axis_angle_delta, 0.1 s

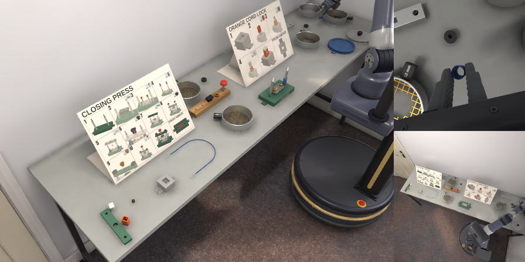R 528 -314 121, 41 -10 -90, -8 -99 8, 19. Base. Camera -286 1557 1060, 49 -51 -71, -71 -70 0

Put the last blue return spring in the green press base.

position: -1.3 5.1 0.7; rotation: -0.19 0.21 0.96 6.9; gripper: 1.6
base: 0.0 0.0 0.0
